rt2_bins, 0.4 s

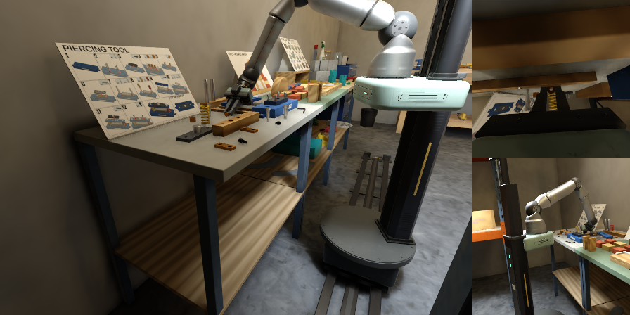R 643 109 836, 29 77 -57, -93 36 0, 16. Base. Camera 429 1035 1020, 18 -91 -38, -98 -19 -3

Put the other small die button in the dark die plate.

0 111 117 175 94 141 127 231 128 128 128
